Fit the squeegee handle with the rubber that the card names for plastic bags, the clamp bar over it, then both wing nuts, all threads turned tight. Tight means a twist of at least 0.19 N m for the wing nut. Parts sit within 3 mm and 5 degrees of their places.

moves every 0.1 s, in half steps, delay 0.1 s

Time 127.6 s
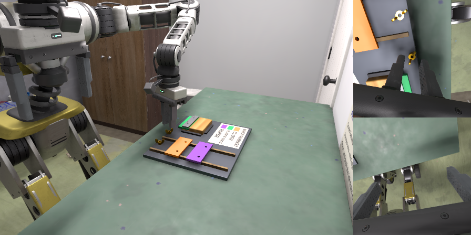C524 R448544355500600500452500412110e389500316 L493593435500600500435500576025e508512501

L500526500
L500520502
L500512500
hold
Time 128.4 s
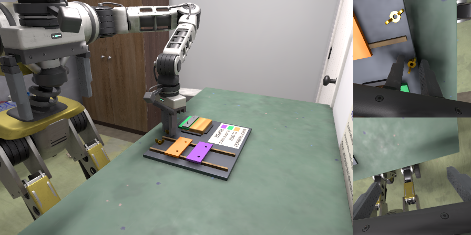C524 R448544355500600500452500412110e389500316 L493599436500600500437500578013e509516500

hold
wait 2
L500486500
L502470500
L506454503
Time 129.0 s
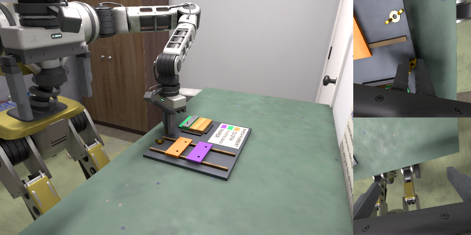C524 R448544355500600500452500412110e389500316 L493598436500600500437500578011e509515500

L513450509
L536468518502496500500
L555492528502494500500e490492535
L551506527e491498531
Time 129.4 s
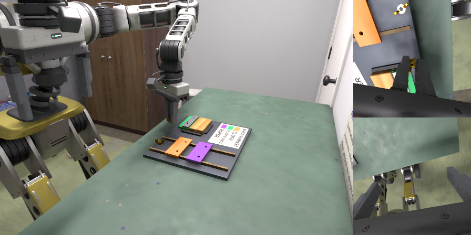C524 R448544355500600500452500412110e389500316 L497589437500600500437500577011e507512505

L534506517500498500500e494500521
L517504506500498500500
L506500501
hold
